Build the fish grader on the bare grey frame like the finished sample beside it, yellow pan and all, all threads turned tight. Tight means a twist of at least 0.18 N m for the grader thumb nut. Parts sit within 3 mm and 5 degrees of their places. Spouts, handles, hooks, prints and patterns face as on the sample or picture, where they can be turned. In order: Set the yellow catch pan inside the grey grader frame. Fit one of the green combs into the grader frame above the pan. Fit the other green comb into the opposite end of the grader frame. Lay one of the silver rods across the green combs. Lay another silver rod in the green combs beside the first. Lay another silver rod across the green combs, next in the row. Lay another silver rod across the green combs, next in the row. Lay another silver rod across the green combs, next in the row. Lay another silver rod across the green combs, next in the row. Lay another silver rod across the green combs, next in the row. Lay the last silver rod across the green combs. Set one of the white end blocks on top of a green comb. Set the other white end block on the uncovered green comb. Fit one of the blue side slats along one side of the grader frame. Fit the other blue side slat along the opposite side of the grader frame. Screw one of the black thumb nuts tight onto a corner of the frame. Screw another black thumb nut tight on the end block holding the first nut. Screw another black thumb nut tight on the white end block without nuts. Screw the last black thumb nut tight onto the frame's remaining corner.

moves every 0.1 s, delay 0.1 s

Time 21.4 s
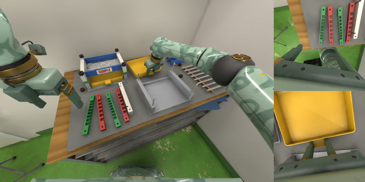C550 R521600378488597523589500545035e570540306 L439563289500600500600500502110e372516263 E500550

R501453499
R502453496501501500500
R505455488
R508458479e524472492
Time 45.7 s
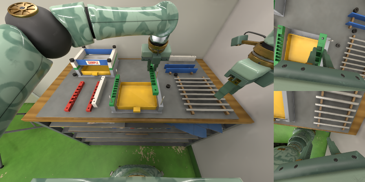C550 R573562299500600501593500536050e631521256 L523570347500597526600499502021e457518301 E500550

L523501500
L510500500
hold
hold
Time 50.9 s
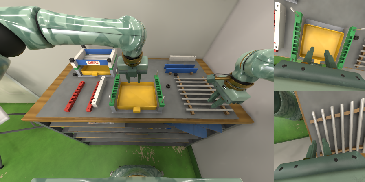C550 R587593309499600500500500600021e634537253 L490575329502598519600498500036e417514299 E500550

L450489477495500501500
L450490477495500501500
L449490477496500501500
L449489476496500501500
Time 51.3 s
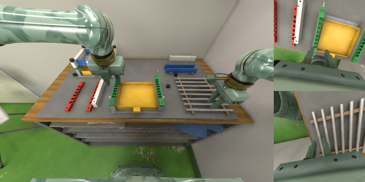C550 R587592309499600500500500600021e634537253 L469570319502599513600498501036e396512289 E500550

L449489476496500501500
L450489477495500501500
L450489477495500500500
L450490477496500500500
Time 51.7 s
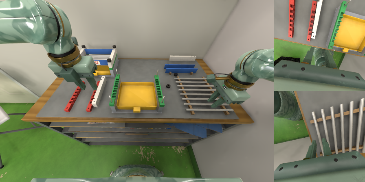C550 R587592309499600500500500600021e634537253 L447565309502600508600498500036e378514272 E500550

L452490478496500501500
L457491480
L468493485497499501500
L479496490
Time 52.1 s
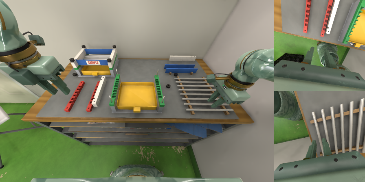C550 R587592309499600500500500600021e634537253 L428561300502600504600498501036e368519256 E500550

L490498496
L497499499
hold
hold
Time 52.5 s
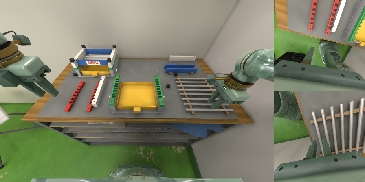C550 R587592309500600500500500600021e634537253 L424561299501600502600499501036e367520254 E500550

hold
R499505499
R499512499
R500520499
R500525499
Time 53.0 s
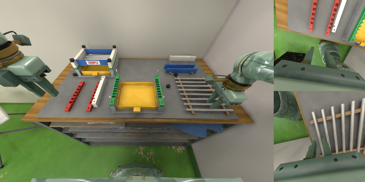C550 R587596309500600500500500600021e634538253 L424561299501600502600499501036e367520254 E500550

R500524499
R500520500
R500515500
R500510499
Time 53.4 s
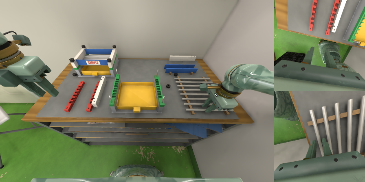C550 R587606309500600500500500600021e633541254 L424561299501600502600499501036e367520254 E500550

R500505499
hold
R500499500
R500499500500500500487
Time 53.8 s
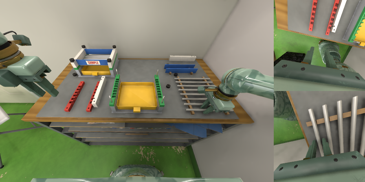C550 R587608309500600500500500600021e633541254 L424561299501600502600499501036e367520254 E500550

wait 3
R500499500500500500497
R500499500500500500497
R500499499501500500497
R500499499501500500497
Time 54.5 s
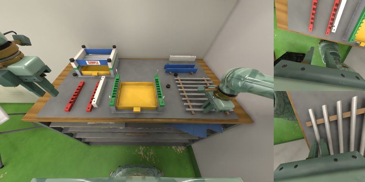C550 R587608309499600500500500600011e633541254 L424561299501600502600499501036e367520254 E500550

R500500499500500500497
R500498500500500500497
R500491500500500500497
R500482500
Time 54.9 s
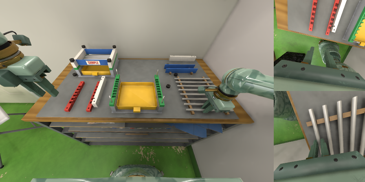C550 R587607309499600501500499600011e634541254 L424561299501600502600499501036e367520254 E500550

R500470499500500500497
R498461500500500500497
R493457503501500500497e498486506
R487458506502500500497e496484511
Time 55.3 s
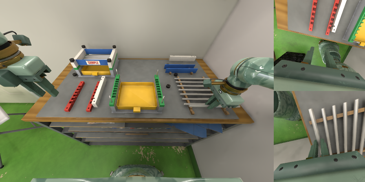C550 R586593309499600501500499600011e634536254 L424561299501600502600499501036e367520254 E500550

R476464510504500500497
R466472514507500500497
R458484518509500500497
R453492521510500500500
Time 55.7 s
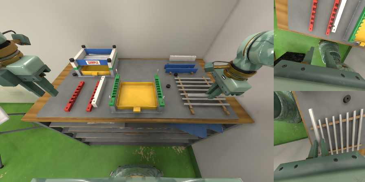C550 R574579314500600510500490600011e629531264 L424560299501600502600499501036e367520254 E500550

R450498522511500500497
R450500522511500500500
R450501521511500500497
R449501521511500500497
